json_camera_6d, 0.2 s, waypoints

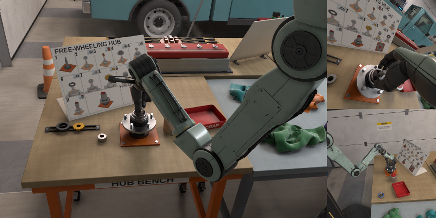R -90 -5 1150, -8 82 56, 9 -55 83, 39, tips 20 27 149, 31 85 149, 8 85 149, -13 49 80. Camera 774, 7 -83 -56
{"arm": {"position": [-0.090, -0.005, 1.150], "rotation": [-0.993, -0.113, 0.027, 0.086, -0.554, 0.828], "gripper": 0.039, "thumb": [0.020, 0.027, 0.149], "index": [0.031, 0.085, 0.149], "middle": [0.008, 0.085, 0.149], "ring": [-0.013, 0.049, 0.080]}}

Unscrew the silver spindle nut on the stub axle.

{"arm": {"position": [-0.091, -0.005, 1.151], "rotation": [-0.908, -0.285, 0.307, 0.413, -0.487, 0.770], "gripper": 0.039, "thumb": [0.020, 0.027, 0.149], "index": [0.031, 0.085, 0.149], "middle": [0.008, 0.086, 0.149], "ring": [-0.013, 0.049, 0.080]}}
